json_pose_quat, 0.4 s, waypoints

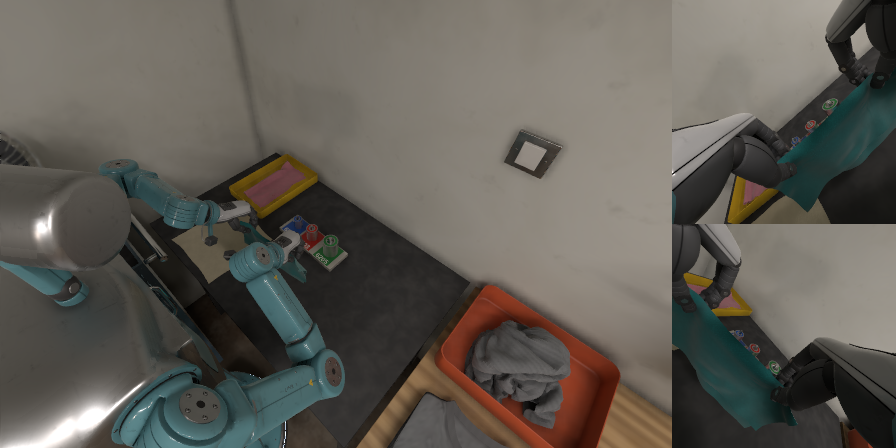R 450 -18 186, 20 5 -98, 96 18 21, 0, tips 15 39 124, 21 53 126, 4 53 125. L 435 150 185, 19 -3 -98, -98 3 -19, 0, tips 15 -41 123, 21 -56 125, 4 -57 124. Base. Camera 153 -426 903, 49 42 -76, 66 -76 1
{"right": {"position": [0.450, -0.018, 0.186], "rotation": [0.061, 0.636, 0.764, 0.085], "gripper": 0.000, "thumb": [0.015, 0.039, 0.124], "index": [0.021, 0.053, 0.126], "middle": [0.004, 0.053, 0.125]}, "left": {"position": [0.435, 0.150, 0.185], "rotation": [0.059, -0.692, 0.715, -0.077], "gripper": 0.000, "thumb": [0.015, -0.041, 0.123], "index": [0.021, -0.056, 0.125], "middle": [0.004, -0.057, 0.124]}, "base": [0.000, 0.000, 0.000]}

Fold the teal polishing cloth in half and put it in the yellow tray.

{"right": {"position": [0.490, 0.001, 0.218], "rotation": [0.074, 0.594, 0.793, 0.115], "thumb": [0.016, 0.050, 0.121], "index": [0.020, 0.045, 0.122], "middle": [0.004, 0.050, 0.123]}, "left": {"position": [0.458, 0.167, 0.218], "rotation": [0.072, -0.713, 0.690, -0.101], "thumb": [0.016, -0.047, 0.121], "index": [0.021, -0.051, 0.123], "middle": [0.004, -0.055, 0.124]}}
